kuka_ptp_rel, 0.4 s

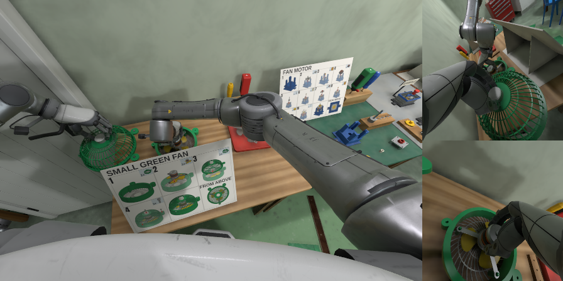R joints 75 -4 -87 60 -142 71 -87, 566 224 69, 0 0 -100, 100 0 0, 46, tips 13 18 134, 26 78 135, 6 82 136, -12 75 131. L joints -4 73 5 117 102 -73 -49, 452 454 225, 1 0 -100, -35 94 0, 29, tips 15 -27 134, 24 -73 135, 6 -71 135, -11 -66 131. Torso joints 884. Base. Head 5 56. Camera 126 10 731, 56 4 -83, 8 -100 0

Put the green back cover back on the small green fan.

R: PTP_REL {A1 0.47, A2 0.49, A3 0.14, A4 0.98, A5 0.35, A6 0.52, A7 0.19}
R: GRIP(55.5)
R: SET_thumb({thumb_x -1.5, thumb_y -6.9, thumb_z 0.1})
R: SET_index({index_x 0.3, index_y 8.2, index_z 0.1})
R: SET_middle({middle_x 0.0, middle_y 6.9, middle_z 0.5})
R: SET_ring({ring_x -0.2, ring_y 8.7, ring_z 0.2})
L: PTP_REL {A1 -0.09, A2 0.02, A3 0.06, A4 0.11, A5 -0.02, A6 0.05, A7 0.05}
L: GRIP(13.7)
L: SET_thumb({thumb_x -1.0, thumb_y 0.0, thumb_z 0.0})
